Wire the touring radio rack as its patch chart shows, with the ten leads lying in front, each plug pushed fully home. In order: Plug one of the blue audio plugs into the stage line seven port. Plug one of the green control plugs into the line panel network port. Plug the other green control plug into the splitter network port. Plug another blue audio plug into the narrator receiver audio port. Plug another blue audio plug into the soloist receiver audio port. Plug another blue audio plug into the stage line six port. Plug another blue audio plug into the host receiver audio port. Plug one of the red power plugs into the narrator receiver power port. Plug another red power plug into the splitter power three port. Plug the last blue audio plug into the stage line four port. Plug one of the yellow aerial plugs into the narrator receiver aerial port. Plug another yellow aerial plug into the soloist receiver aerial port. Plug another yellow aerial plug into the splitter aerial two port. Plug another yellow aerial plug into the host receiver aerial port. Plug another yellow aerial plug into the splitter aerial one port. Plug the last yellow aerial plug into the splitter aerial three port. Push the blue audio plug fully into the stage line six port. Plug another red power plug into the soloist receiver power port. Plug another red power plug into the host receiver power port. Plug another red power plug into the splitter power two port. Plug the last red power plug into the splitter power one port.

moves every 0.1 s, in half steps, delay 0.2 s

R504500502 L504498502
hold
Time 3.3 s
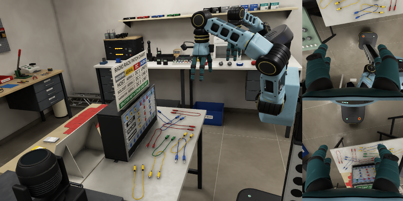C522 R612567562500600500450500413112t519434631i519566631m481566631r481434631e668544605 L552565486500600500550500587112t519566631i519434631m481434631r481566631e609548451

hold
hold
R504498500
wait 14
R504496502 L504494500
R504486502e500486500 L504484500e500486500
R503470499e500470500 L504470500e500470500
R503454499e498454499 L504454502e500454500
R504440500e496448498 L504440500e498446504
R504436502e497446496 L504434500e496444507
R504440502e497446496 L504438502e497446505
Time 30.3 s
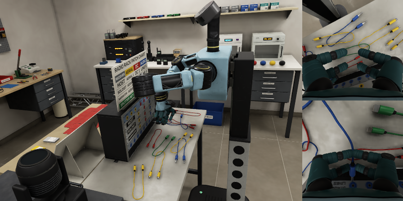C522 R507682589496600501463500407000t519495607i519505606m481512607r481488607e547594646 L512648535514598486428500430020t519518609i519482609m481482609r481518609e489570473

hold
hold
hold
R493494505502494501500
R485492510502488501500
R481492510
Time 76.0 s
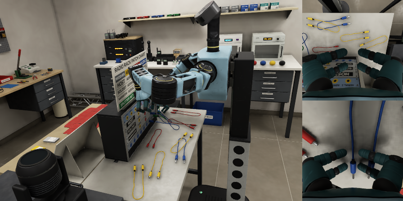C522 R507697661501600500409500460021t519481609i519519609m481518609r481481609e567594663 L489619511518598493463500407020t519518609i519482609m481482609r481518609e509566444

hold
hold
hold
Rt500505500i500495500m500495500r500505500
hold
Rt500505500r500505500
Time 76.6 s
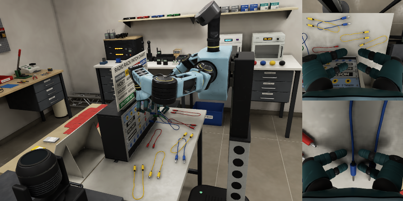C522 R508698661500600500408500460021t519482609i519519609m481518609r481481609e567594663 L489619511518598493463500407020t519518609i519482609m481482609r481518609e509566444

R502504501t500505500i500496500m500496500r500505500
Rt500505501i500496501m500501501r500499501
Rt500505501i500496501
Rt500505500i500496500
Rt500505500i500495500
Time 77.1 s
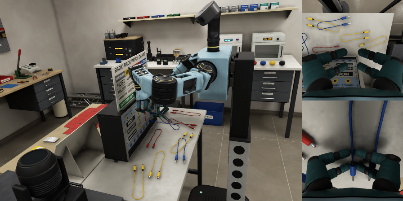C522 R508698661500600500409500460005t519491609i519512609m481514609r481486609e567594663 L489619511518598493463500407020t519518609i519482609m481482609r481518609e509566444

Rt500505500i500495500
Rt500503500
Rt500505496i500493494m500492495r500508495
Rt500509491i500485487m500484488r500516488
Rt500513487i500480481m500480482r500520482
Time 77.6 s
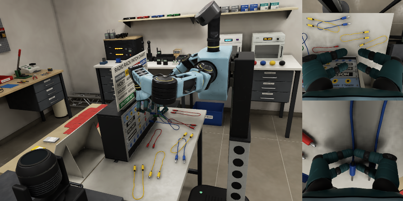C522 R507698661500600500409500460000t519494610i519509610m481515609r481485609e567594663 L489619511518598493463500407020t519518609i519482609m481482609r481518609e509566444

Rt500512489i500482483m500481484r500519484
R503494499t500511490i500483484m500482485r500518485
R503482499
R503460499
R503436499
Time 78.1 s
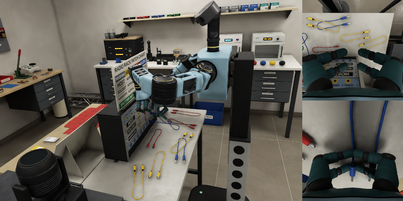C522 R508698661500600500409500460000t519496607i519506607m481512607r481488607e567594663 L489619511518598493463500407020t519518609i519482609m481482609r481518609e509566444

R506404497
R512372495e539434533
R520350493500498500500e554428534
R528338490498492499500e565430531
R534336487498488499500e568434526
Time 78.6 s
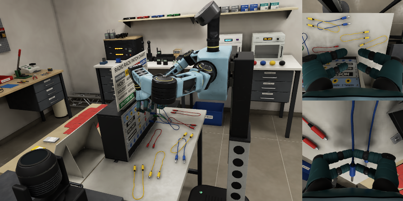C522 R508680661500600500409500460000t519496607i519506607m481512607r481488607e575583669 L489619511519598493463500407020t519518609i519482609m481482609r481518609e509566444

R541334484499486497500
R546336482499486497500
R549336481499486497500
R548342483499484497500
R545348484499486497500
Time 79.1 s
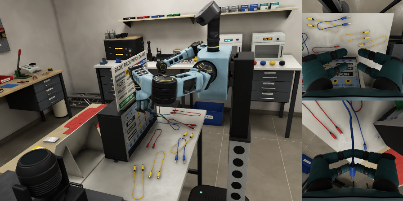C522 R516645658499600500412499452000t519496607i519506607m481512607r481488607e592571673 L489619511519598493463500407020t519518609i519482609m481482609r481518609e509566444

R540364485499486497500
R532388488500490496500
R523414492500492496500
R515434492499494497500
R512444495499494497500e501480498
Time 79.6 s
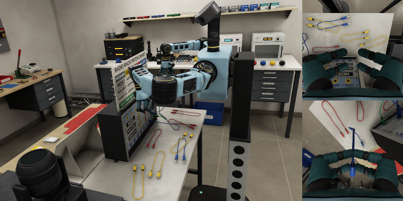C522 R524616655499600501417499444000t519496607i519506607m481512607r481488607e599567674 L490619511519598493463500407020t519518609i519482609m481482609r481518609e509566444

R511448497
R511448497498496499500
R509450496498496499500
R506450497500494500500
R506450497
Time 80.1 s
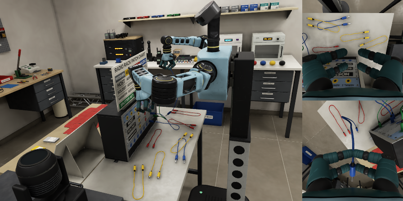C522 R526604654499600500419500441000t519496607i519506607m481512607r481488607e600563673 L489619511518598493463500407020t519518609i519482609m481482609r481518609e509566444

R505450498500496500500
R505450498500496500500
R505450498
R502448501501496498500
R496458503
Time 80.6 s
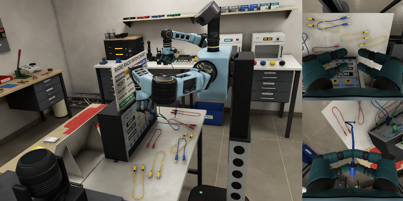C522 R527593654499600500421499438000t519496607i519506607m481512607r481488607e598561673 L489619511518598493463500407020t519518609i519482609m481482609r481518609e509566444

R488476505
R485500503500500500500
R486522497
R490538490
R493546483
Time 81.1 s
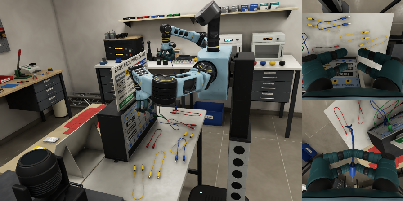C522 R525588655500600500422500437000t519496607i519506607m481512607r481488607e595559672 L489619511518598493463500407020t519518609i519482609m481482609r481518609e509566444

R497548476
R499548472
R502548467
R504548463e502502501
R505548462e497506501
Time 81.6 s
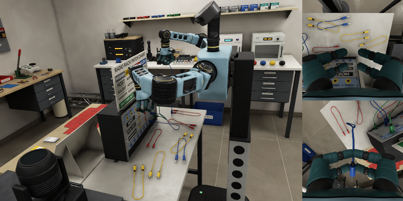C522 R523598651500600500422500437000t519496607i519506607m481512607r481488607e594562673 L489619511518598493463500407020t519518609i519482609m481482609r481518609e509566444

R506548460e497504501
R509550455500498500500
R511554447500494500500
R515564431502486496500
R519580410505478496500
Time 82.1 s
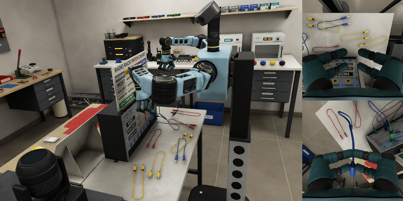C522 R524609642500600501423501437000t519496607i519506607m481512607r481488607e593563673 L489619511518598493463500407020t519518609i519482609m481482609r481518609e509566444

R526592389507470495500
R531598376510464494500
R533600368510460494500e390512472
R532600365510456494500e368516453
R531600369509458496500
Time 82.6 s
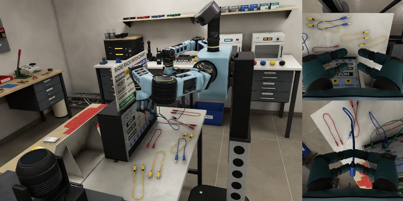C522 R529627621504600507436508424000t519496607i519506607m481512607r481488607e578565670 L489619511518598493463500407020t519518609i519482609m481482609r481518609e509566444

R526602373509462496500i500484485
R514598391508468498500
R499590418505476498500
R478576452502484501500
R458560484
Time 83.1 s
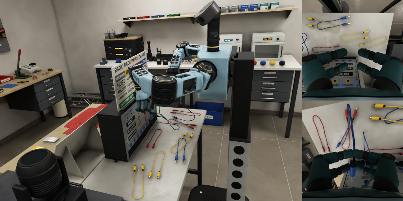C522 R533649595505598517460517410000t519496607i519506607m481512607r481488607e550573655 L489619511518598493463500407020t519518609i519482609m481482609r481518609e509566444

R436540513
R413520530e493500492
R409508537
R421500532
R444498524
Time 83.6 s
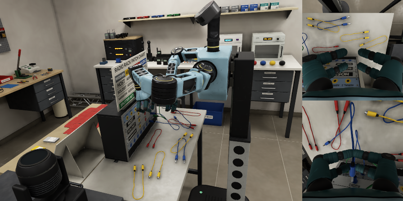C522 R521659594504598517465518408000t519496607i519506607m481512607r481488607e546577650 L489619511518598493463500407020t519518609i519482609m481482609r481518609e509566444

R465498515
R481498510
hold
R498498504
hold
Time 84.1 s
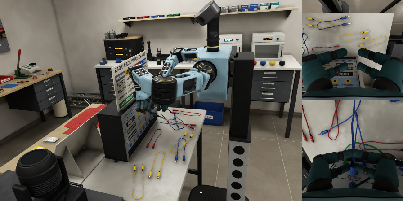C522 R511659598504598517464517408000t519496607i519506607m481512607r481488607e546577650 L489619511518598493463500407020t519518609i519482609m481482609r481518609e509566444

hold
R502500501
hold
hold
hold
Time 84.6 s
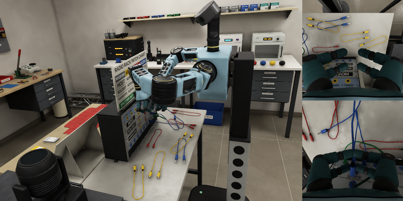C522 R510659598503598517464517408000t519496607i519506607m481512607r481488607e546577650 L489619511518598493463500407020t519518609i519482609m481482609r481518609e509566444

R494496506501494498500
R485496510499488497500
R480496512
R483498511
R486502508500498500500
R487504507
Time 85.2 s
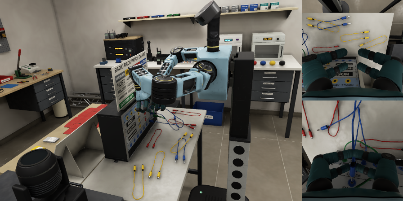C522 R507659600504598517469517406000t519496607i519506607m481512607r481488607e546577649 L489619511518598493463500407020t519518609i519482609m481482609r481518609e509566444

R487502507
R490500506
R487498507
R487498507
R482498508
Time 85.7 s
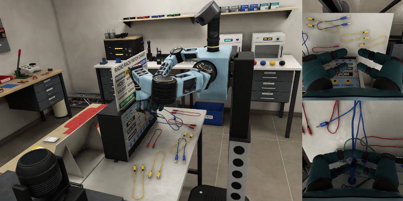C522 R504659601504598517470517406000t519496607i519506607m481512607r481488607e545577649 L489619511518598493463500407020t519518609i519482609m481482609r481518609e509566444

R478498511
R473500512
R474500511
R475500512
R474500513
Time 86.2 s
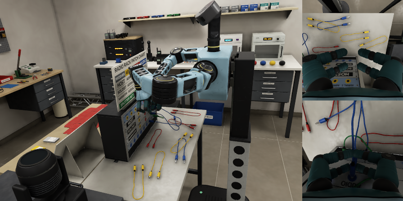C522 R501659602504598517470518406000t519496607i519506607m481512607r481488607e544578648 L490619511518598493463500407020t519518609i519482609m481482609r481518609e509566444

R481500510
hold
hold
hold
hold
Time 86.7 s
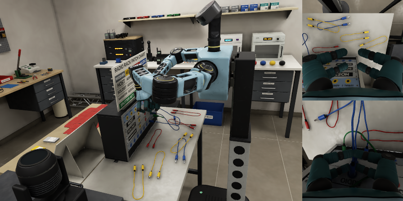C522 R499659603503598517470517406000t519496607i519506607m481512607r481488607e544578647 L490619511518598493463500407020t519518609i519482609m481482609r481518609e509566444

R497500505500500500500
R504498502
R504498500
R506498501
hold
hold
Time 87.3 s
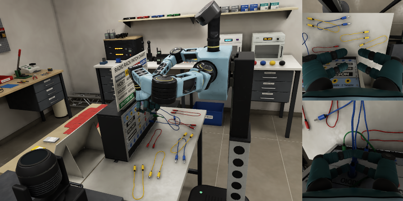C522 R499659603503598517470517406000t519496607i519506607m481512607r481488607e544578648 L489619511519598493463500407020t519518609i519482609m481482609r481518609e509566444

R504500500
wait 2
Rt500509492i500486487m500484487r500516487
Rt500500497i500495495m500492494r500508494
Rt500489501i500508501m500502500r500498500
Rt500488502i500512502m500506502r500494502
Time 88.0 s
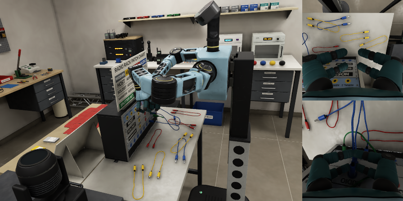C522 R499659603503598517470518406000t519495607i519506607m481512607r481488607e544578648 L489619511519598493463500407020t519518609i519482609m481482609r481518609e509566444

Rt500487503i500514503m500507502r500493502
Rt500493502i500509502m500506502r500494502
Rt500497500i500503500m500503500r500495501
Rm500501500
R504494500i500499500m500499500
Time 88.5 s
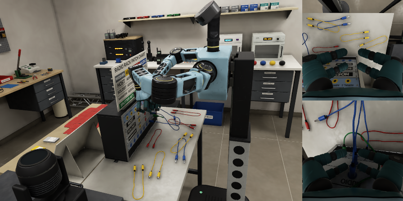C522 R499659603503598517470518406022t519481609i519519609m481519609r481480609e544578648 L489619511518598493463500407020t519518609i519482609m481482609r481518609e509566444

R506486497e498486499
R513472493r500501500
R521462486497500501500
R538452475494500499500r500502500
R562450461491500500500
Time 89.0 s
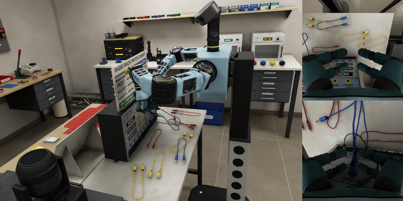C522 R501656602503598517470517406021t519481609i519518609m481519609r481479609e545575648 L489619511519598493463500407020t519518609i519482609m481482609r481518609e509566444

R589454441489484499500
R612462420489456499500r500501500
R612474404488422498500r500501500e491488491
R592486398489394496500e475492470
R560500398490378497500e460498453 Le498498504
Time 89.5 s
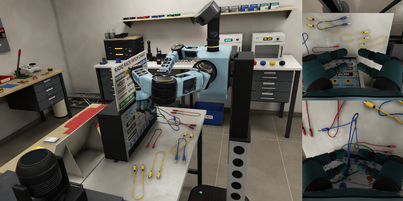C522 R518647588500599510490510401021t519481609i519518609m481518609r481481609e546572650 L489619511519598493463500407020t519518609i519482609m481482609r481518609e509566444

R532512399491372495500e456506439
R508522397492370493500
R488536396492370493500
R471550395494380494500
R459562400494400494500
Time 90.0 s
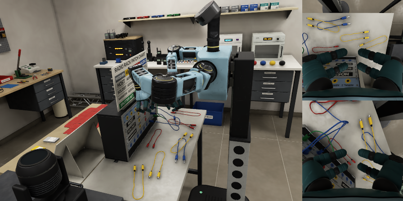C522 R525650566498600503574504433021t519481609i519518609m481518609r481482609e537573637 L489619511519598493463500407020t519518609i519482609m481482609r481518609e509565444

R459564416495430497500
R466554436496462500500
R480538462
R490520481498496504500
hold
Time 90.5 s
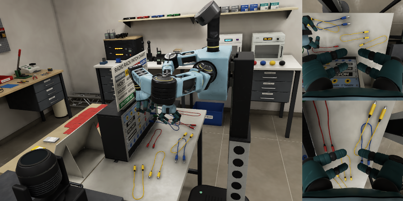C522 R517661549501600500597499475021t519481609i519518609m481518609r481482609e532581620 L489619511518598493463500407020t519518609i519482609m481482609r481518609e509565444

hold
hold
hold
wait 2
R503500504
hold
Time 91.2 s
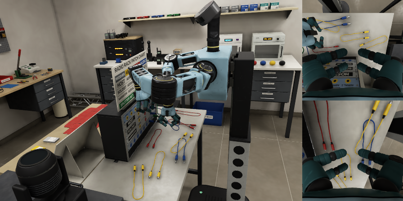C522 R516662548500600500597500476021t519481609i519518609m481518609r481482609e531582619 L489619511519598493463500407020t519518609i519482609m481482609r481518609e509565444

hold
hold
B499501500
B495507500
B486519501
B477531502
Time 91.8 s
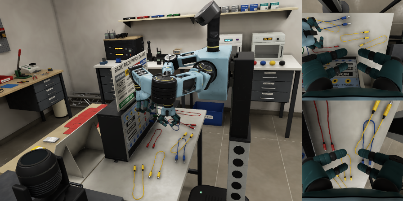C522 R516663548500600500597500476021t519481609i519518609m481518609r481482609e532582618 L489619511519598493463500407020t519518609i519482609m481482609r481518609e509565443

B471539502
B469541502
B472537502
B479528501
B489515500
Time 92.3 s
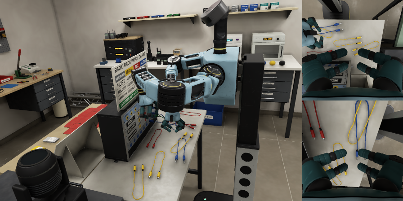C522 R523662525499600500597501476021t519481609i519518609m481518609r481482609e537582595 L496619487518598493464500407020t519518609i519482609m481482609r481518609e516565420

hold
hold
hold
hold
hold
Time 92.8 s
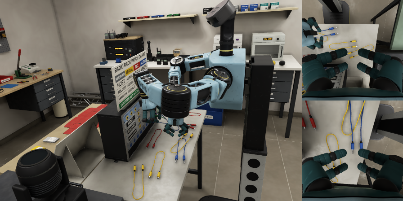C522 R524663521500600499597500476021t519481609i519518609m481518609r481482609e539582591 L497619483519598492464500407020t519518609i519482609m481482609r481518609e517565416

hold
hold
hold
R499514497
R499530486
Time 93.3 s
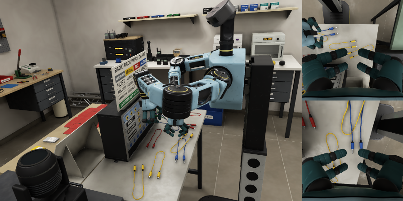C522 R524663519500600500597500476021t519481609i519518609m481518609r481482609e539582591 L497619481519598493464500407020t519518609i519482609m481482609r481518609e517565415

R496550473
R495562468
R496560470
R496550477
R499534486
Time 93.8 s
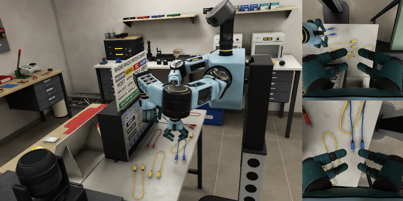C522 R523671515500600500597500476021t519481609i519518609m481518609r481482609e539589584 L497619481518598493464500407020t519518609i519482609m481482609r481518609e517565415

R500522491
R500510496
R501504498
hold
hold
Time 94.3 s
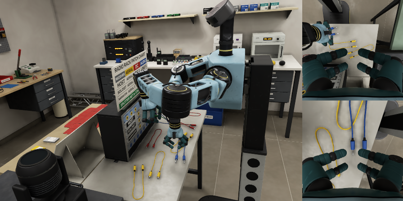C522 R522678512500600500597500476021t519481609i519518609m481518609r481482609e539592580 L497619482519598493464500407020t519518609i519482609m481482609r481518609e517565415

R504518509500498500500
R505540516
R508568527
R509584530498498499500
R508580527e522554505
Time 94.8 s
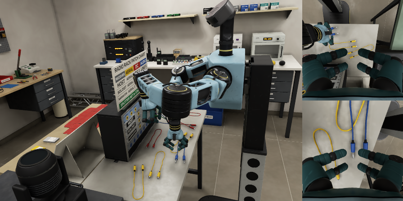C522 R522684514500600500597500477021t519481609i519518609m481518609r481482609e540595581 L497619482519598493464500407020t519518609i519482609m481482609r481518609e517565415

R507564517500498500500e521548500
R505542507
R503526504
R502514501
R504508502
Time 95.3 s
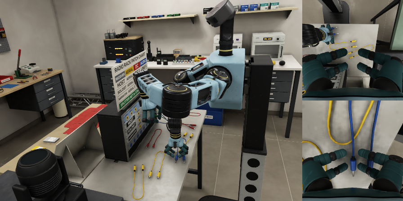C522 R523697518501600500598499478021t519481609i519518609m481518609r481482609e544603581 L497619482519598493464500407020t519518609i519482609m481482609r481518609e517565415

R505504507
R506502515
R506502515
hold
R503504506r500499500
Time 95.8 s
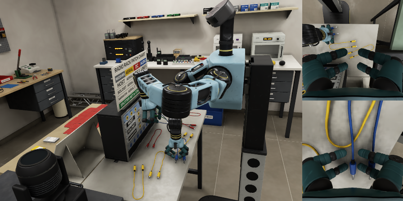C522 R523698519500600500598500478021t519481609i519518609m481518609r481482609e544604582 L497619482519598493464500407020t519518609i519482609m481482609r481518609e517565415

R503506504i500501500m500501500
hold
Rt500500501i500501501r500499501
Rm500501501
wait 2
Rm500501502r500498502
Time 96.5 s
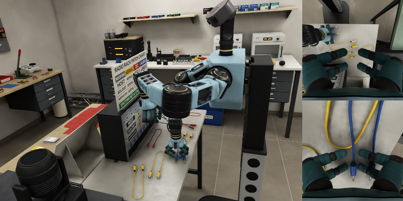C522 R523698519500600500598500478021t519482608i519518608m481518608r481482608e544604582 L497619482519598493464500407020t519518609i519482609m481482609r481518609e517565415

Rt500504501i500496501m500496501r500504501
hold
Rt500505500i500495500m500495500r500505500
Rt500505500i500495500m500495500r500505500
Rt500505501i500496501m500500501r500500501
Rt500504501i500496501
Rt500504501i500496501
